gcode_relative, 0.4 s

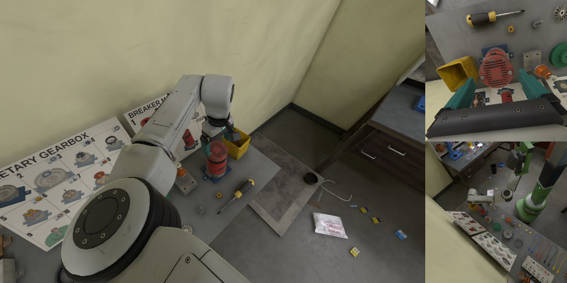R 854 136 198, 0 0 -100, -58 81 0, 94. Base. Head -6 52. Camera 517 187 650, 61 -6 -79, -10 -99 0

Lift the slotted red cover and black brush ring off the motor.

G91 G1 X-0.1 Y-0.7 Z-31.4
